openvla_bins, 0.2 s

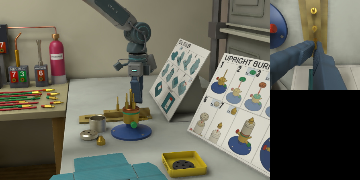R 10 38 1230, 1 97 26, 19 -26 95, 3. Base. Camera 427, -1 -96 -26

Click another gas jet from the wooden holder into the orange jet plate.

129 128 128 128 128 128 0 128 128 128
